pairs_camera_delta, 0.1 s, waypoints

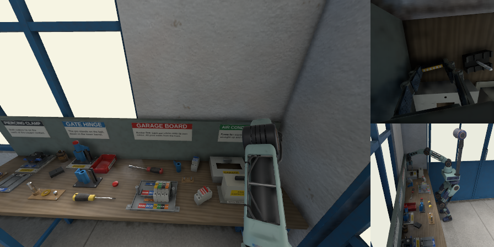R 421 265 822, 0 88 47, 15 46 -87, 58. Base. Camera 1505, 0 -89 -47

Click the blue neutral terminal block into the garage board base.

position x=-1 y=-54 z=-29 rotation rx=+0.0 ry=-0.3 rz=-0.2 grip=-11 | base forward=+0 left=+0 turn_left=+0.0
